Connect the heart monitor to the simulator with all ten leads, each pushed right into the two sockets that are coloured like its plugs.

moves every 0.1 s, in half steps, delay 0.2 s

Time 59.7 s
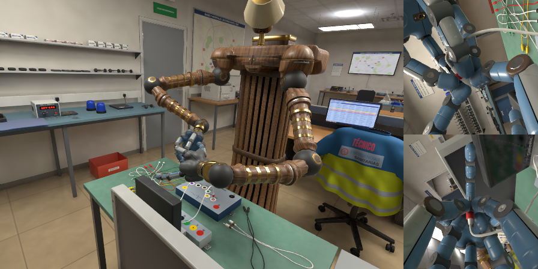C518 R485596461472525407593532481010t500486680i515500682m500516680r482499680e427531578 L481598457446521582548587509005t500512662i616500677m499487663r385500677e613588445

Ri465503474m499463473
Ri467503475m498463473
Ri467504475 Lt500489492m500518486
Lt500496497m500507495
L499500506t500501500m500499500
Lt500502500
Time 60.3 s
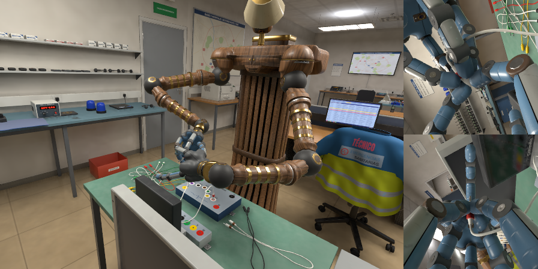C518 R484596461472525407593532481006t500489679i511498679m501514679r485499679e427531578 L482598456446521582548588509005t500512662i616500677m499487663r385500677e613588445

Rm496463473 Lt500503500m500498500
Lt500503501m500497501
Lt500507501i506500497m500493501r494500497
Ri468505476r537502473 Lt500510502i518500491m500490501r483500491
Lt500511503i520500488m500489502r480500488
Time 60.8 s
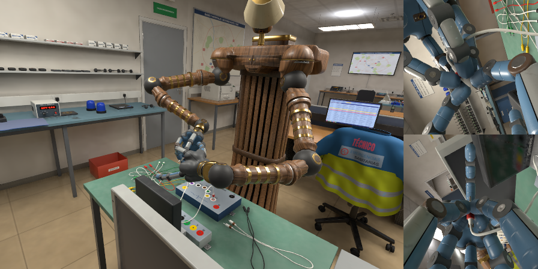C518 R485596460472525407593532481006t500489679i511498679m501514679r485499679e427531578 L481598457446521582548587509009t500514660i616500676m500485662r384500677e613588445

Li519500488m500491502r481500488
Lt500501501i513500490m500492503r485500489
Rt499525483m495463472r537502472 L500498504t500498500i510500492m500493504r489500492
Rt499519488i475505484m494470480r531502479 Li506500495m500501501r493500494
Rt499517490i478505486m494472482r529502481 L502498501i504500497m500504500
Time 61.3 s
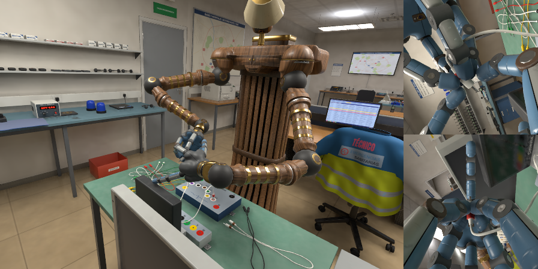C518 R485595460473525407593532481006t500489679i511499679m501515679r485499679e428531578 L481598457446521582548587509030t500523663i642500661m500474663r358500661e613588445

Rt499517490 Lm500505499
Rt499517489m494470480 L506496497i501500499
L510494490r497500497
L517492477r497500497
R502500501501502498500 L524490465i503500497r497500497
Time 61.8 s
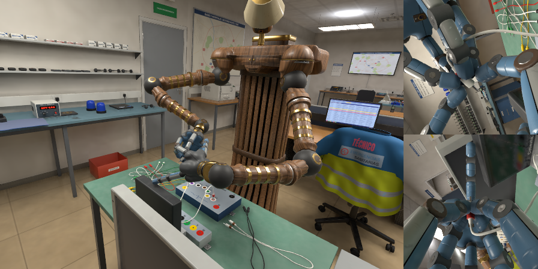C518 R485595460473525407593532481006t500489679i511499679m501515679r485499679e428531578 L482597456446521582548587509024t500522663i644500659m500478663r359500662e614588445

R502506496504506493500t499517490i479505487m493470480r530503480 L530488457r497500497e507482483
R503514490508512486500 L533486456r497500497e512478482
R503520486511518479500 L535488464496494491500r497500497
R501522485512522474500 L539492474490488481500
R500524484512522474500t499518489i478505486m493468478r532503478 L549498490487484477500r495500496
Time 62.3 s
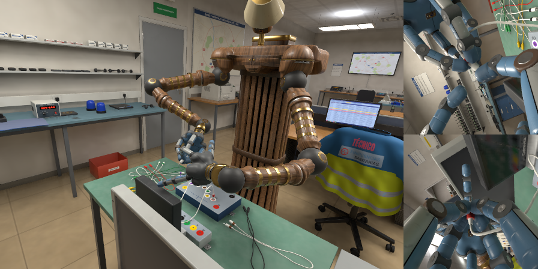C518 R485599458468533411594524475006t500489679i511499679m500515679r485499679e429534575 L490595445445523580550586509024t500522663i644500660m500478663r363500665e619585442

R501524482513520475500t499521487i475505483m493465475r535503475 L556504505487482474500r494500495
R501524482513520475500t499518489i478505486m493468478r532503478 L558510515485482474500e573492503
R500524484513522473500t499520487i475505483m493465475r535503474 L556512519485484474500r495500496e568486500
R496524482513522473500t499518488i479505486m493469478r532503477 L554514522487484473500r495500496e563486502
R494524481514522474500t499520487i475505483m493465475r535503474 L552514526487482473500e558484502
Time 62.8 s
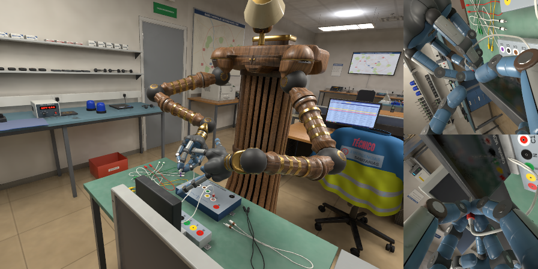C518 R485607453461551423590505458006t500489679i511499679m500515679r485499679e433543570 L504598445441546566567573509024t500522663i644500659m500478663r360500663e639583443

R493524483513520475500t499522485i472505481m493463472r538503471 L553514529486484472500r495500496
R497526485512520474500t499523484i471505479m493461470r540503469 L553512529486484472500
R495526484512522474500t499523484m493462471r539503470e516518479 L551512528486484472500
R494528485514522474500t499523485i471505480r537503472 L551514528486484472500
R492528485514520474500t499523485i472505480 L551514528486484472500r498500498
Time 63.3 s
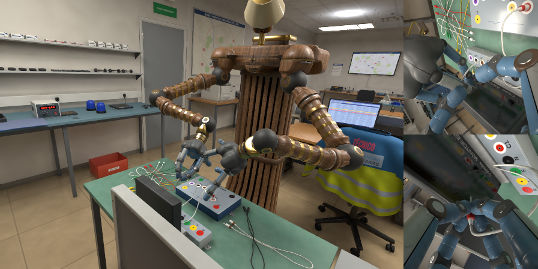C518 R483615448462569439579490440006t500489679i511500679m500515679r485499679e438549564 L519603451446568549582555514024t500522663i644500659m500478663r356500659e655579444

R492528486512520474500t499523485 L551514528487484474500
R492528489512520474500t499523485 L551514528487484474500e525466488
R492530489513520473500t499523485i472505481r538504471 L550516529486482472500
R492530489513520473500t498523485i473505481m492462471 L551514528486482472500
R490530490512522474500t498522485 L551514528486484472500r497500497
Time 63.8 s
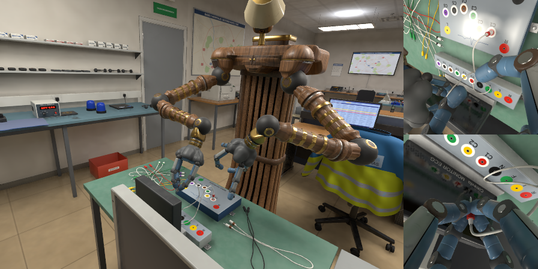C518 R482624444471585455562481424006t500489679i511500679m500515679r485499679e442555561 L533608457458586530590536523024t500522663i644500659m500478663r356500660e664571443

R489532492513522475500t498522485r537504472 L550514529486484472500
R489534492513520475500t498522485 L548516528486482472500
R491540495510516478500t498522485i473505482e516518488 L549518527487482473500
R492544498506512485500t498517489i481505488m492468477r531504478e515520492 L549520527488484471500
R496546500502508492500t498515491i484505491m491470480r529504481e516522495 L545524527487484470500
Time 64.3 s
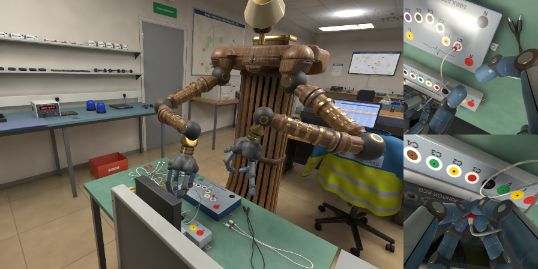C518 R479635442485594471541479411006t500489679i511500679m500515679r485499679e447560558 L548613463478597512592516536024t500522663i644500659m500478663r356500660e664565439

R500542500t498515490r530504479e514520496 L541532525486484472500
R501526503t498515490m492469478r533504476 L538550523489486478500
Rt498515491i484505490m492467477 L532566520492490485500
Rt498515491r532505477 L522580514496496491500e504520514
Rt498515491m492468477r531506478 L511592508e508522518
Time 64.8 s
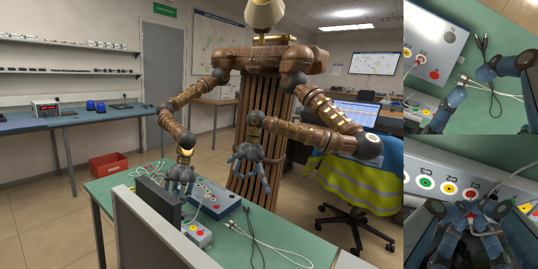C518 R479644441487595472537478410006t500489679i512500680m499515680r485499679e449564557 L560625468498600500588501548024t500522663i644500659m500478663r356500660e659566437

Rt498515491i484504490r530506479 L504598505e509528521
Rt498515491 L501594503
Rt498515491m493468477 L499578502
Rt498515491r531507478 L500562504
Rt498515491i485503491 L501534503
